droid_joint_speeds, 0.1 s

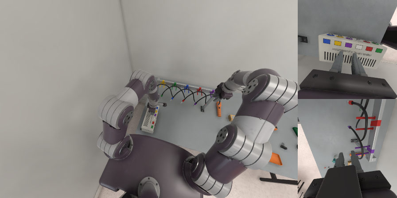R joints 15 31 12 82 3 46 -117, 538 -308 1123, 15 0 -99, 97 18 15, 24. L joints -13 27 51 83 0 18 105, 407 108 918, 0 0 -100, -100 -3 0, 28. Torso joints 825. Base. Camera 12 21 1690, 55 17 -82, 30 -96 0

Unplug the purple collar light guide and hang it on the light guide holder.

[0.06, -0.65, 0.26, 0.78, 0.04, -0.39, -0.10, 0.74, 0.00, 0.00, 0.00, 0.00, 0.00, 0.00, 0.00, 0.70, 0.000, 0.000, 0.000, 0.00]
